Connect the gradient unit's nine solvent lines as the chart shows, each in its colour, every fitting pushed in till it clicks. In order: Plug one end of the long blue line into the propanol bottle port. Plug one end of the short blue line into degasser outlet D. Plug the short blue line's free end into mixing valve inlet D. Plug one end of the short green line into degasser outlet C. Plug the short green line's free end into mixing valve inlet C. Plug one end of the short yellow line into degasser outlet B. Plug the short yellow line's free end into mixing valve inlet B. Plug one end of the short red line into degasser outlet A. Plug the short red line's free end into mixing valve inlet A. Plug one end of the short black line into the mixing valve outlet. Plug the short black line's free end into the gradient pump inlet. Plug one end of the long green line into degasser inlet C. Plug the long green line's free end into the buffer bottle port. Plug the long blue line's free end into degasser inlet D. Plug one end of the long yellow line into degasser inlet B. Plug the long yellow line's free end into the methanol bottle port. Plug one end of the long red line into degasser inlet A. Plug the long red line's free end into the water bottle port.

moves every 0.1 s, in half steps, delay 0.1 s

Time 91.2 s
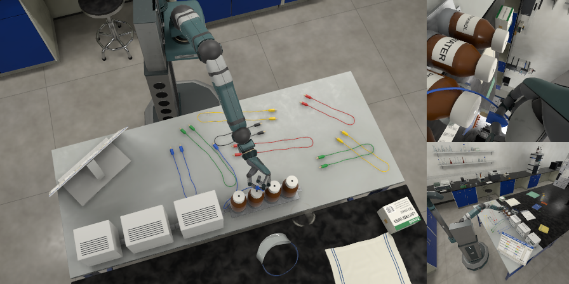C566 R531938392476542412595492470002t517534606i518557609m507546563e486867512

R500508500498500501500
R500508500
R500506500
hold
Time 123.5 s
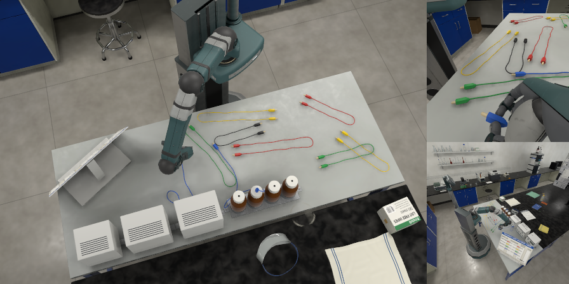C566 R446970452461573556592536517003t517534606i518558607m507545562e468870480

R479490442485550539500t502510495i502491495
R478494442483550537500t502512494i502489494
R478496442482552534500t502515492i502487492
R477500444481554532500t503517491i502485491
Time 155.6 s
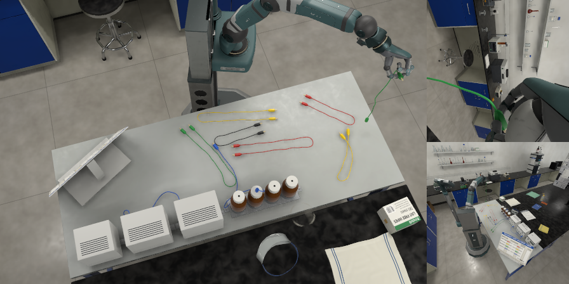C566 R655842463516568428599493515001t517536605i518560607m506545562e547825542

hold
hold
hold
hold
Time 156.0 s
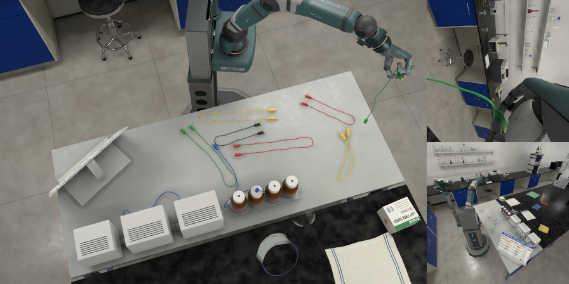C566 R655842463516568428599493515001t517536605i518560607m506545562e547825542

hold
hold
hold
hold
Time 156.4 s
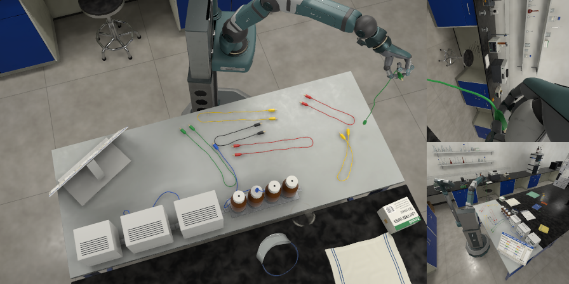C566 R655842463516568428599493515001t517536605i518560607m506545562e547825542

hold
hold
hold
hold
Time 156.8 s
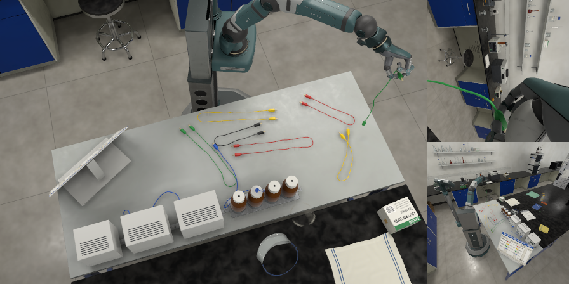C566 R655842463516568428599493515001t517536605i518560607m506545562e547825542

hold
hold
hold
hold
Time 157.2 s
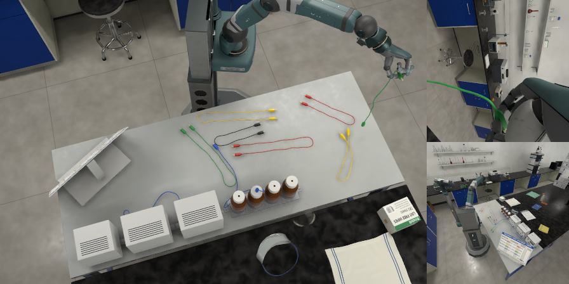C566 R655842463516568428599493515001t517536605i518560607m506545562e547825542

hold
hold
hold
hold
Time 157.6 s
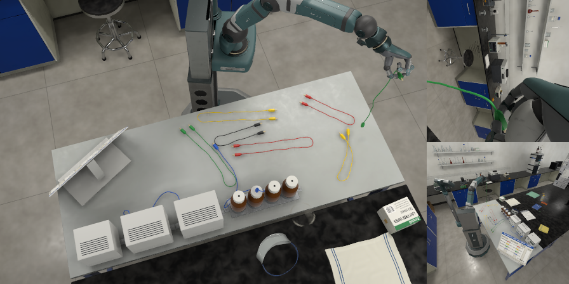C566 R655842463516568428599493515001t517536605i518560607m506545562e547825542

hold
hold
hold
hold
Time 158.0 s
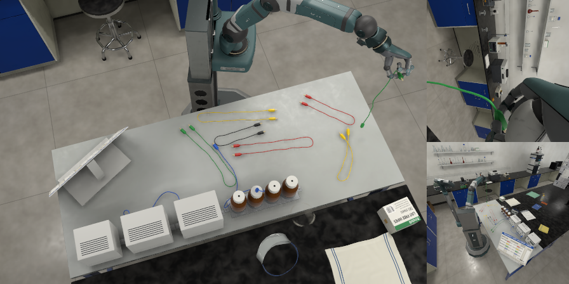C566 R655842463516568428599493515001t517536605i518560607m506545562e547825542

hold
hold
hold
hold
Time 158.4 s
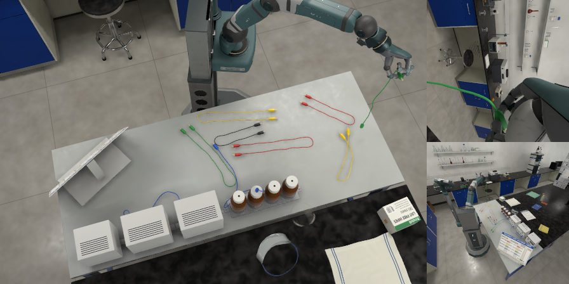C566 R655842463516568428599493515001t517536605i518560607m506545562e547825542

hold
hold
hold
hold
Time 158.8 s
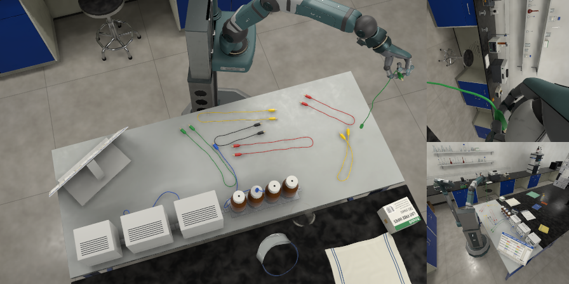C566 R655842463516568428599493515001t517536605i518560607m506545562e547825542

hold
hold
hold
hold
R480504498492494509500
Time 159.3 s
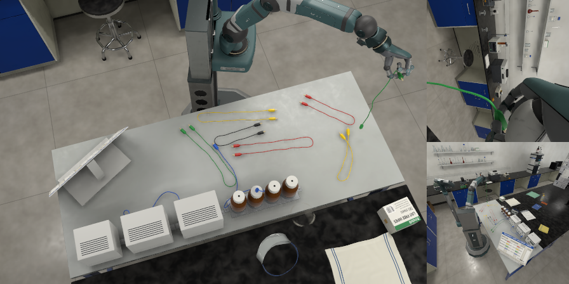C566 R655842463516568428599493515001t517536605i518560607m506545562e547825542

R460508498485490518500
R448508498481488520500
R445510497481488520500t502510495i502492496
R432514493477484527500t502512494i502490495
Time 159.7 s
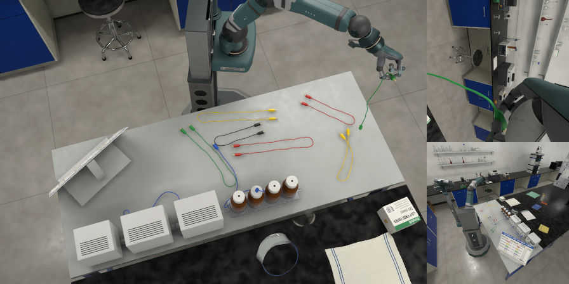C566 R647844463514561422597506522001t517536605i518560607m506545562e542822545

R412518491471478538500t502514492i502488493
R394520492467474542500t502515491i502486492
R386522490466474545500t502517490i503485491
R385522488469472546500t503517490i502484490
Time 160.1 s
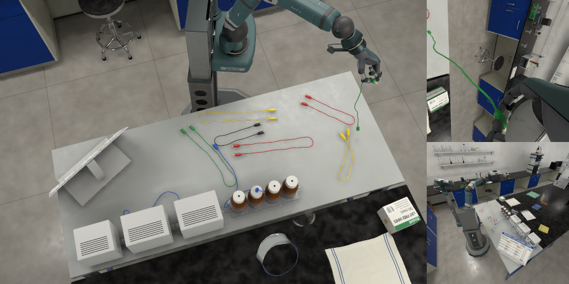C566 R628847461513546412587537532000t517538605i522560607m506545562e531817551

R386522487470474547500t504518490i499483489
R384522486471474546500
R383520485474474547500
R383520485477474548500
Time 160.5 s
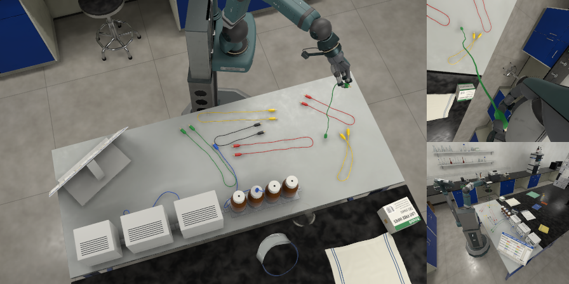C566 R606851459519530407563569535000t517538605i519560607m506545562e519814559

R382520483480476546500
R383522477489492534500
R386524471499508519500
R389526464505520509500
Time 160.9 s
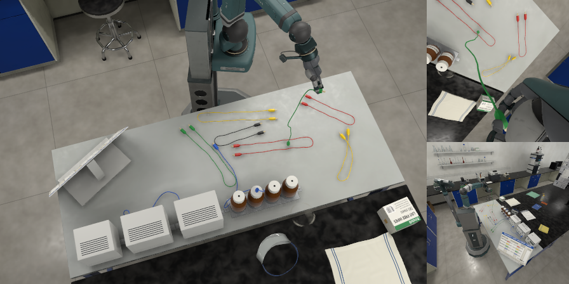C566 R580856455521526406537587532000t517538605i519560607m506545562e511814568

R391526463506524506500
R394530460506526503500
R396534456505526501500
R402542450503526501500
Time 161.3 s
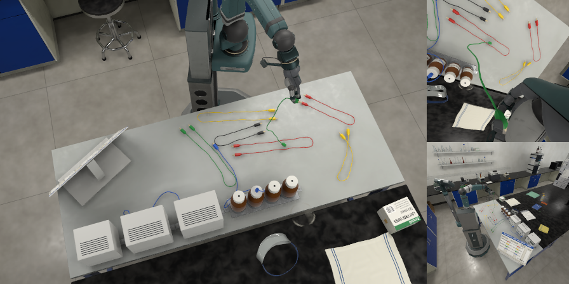C566 R561862449507529405539587530000t517538605i519560607m506545562e510814569

R406548446503526501500
R410554444502524499500
R411558443500522500500
R413562446500522500500
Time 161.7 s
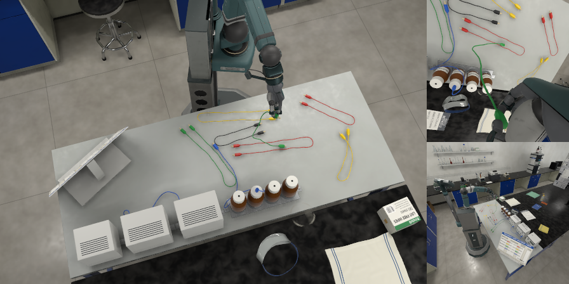C566 R541874437490531405543587523000t517538605i519560607m506545562e513814563

R415566449500522500500
R418568450500520500500
R420572449500518500500
R423574450499518498500
